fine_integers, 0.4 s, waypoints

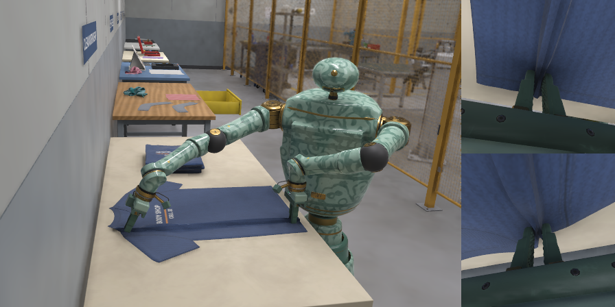R 679 -534 17, 25 -33 -91, 80 61 0, 13. L 316 -52 14, 1 -1 -100, -80 -60 0, 13. Base. Camera 1816 332 741, -87 -38 -30, -41 91 5
67852,-53371,1718,12174,24558,-2659,1319,31583,-5232,1432,28018,-14057,197,1252,0,0,0

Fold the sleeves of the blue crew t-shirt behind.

67822,-53394,1603,12203,24662,-2673,818,31588,-5219,1339,28108,-14078,47,852,-9,-1,0
